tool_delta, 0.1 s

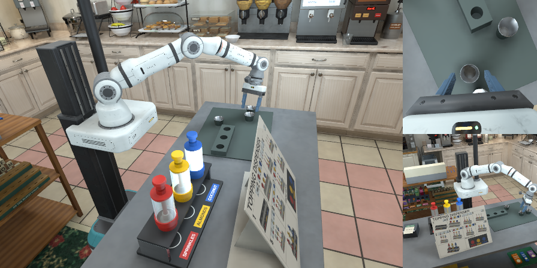R 220 611 1185, -21 94 -27, -81 -2 58, 69. Base. Camera 690, -3 54 84, 100 6 0

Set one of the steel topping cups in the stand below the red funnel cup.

R497499510 B500500500
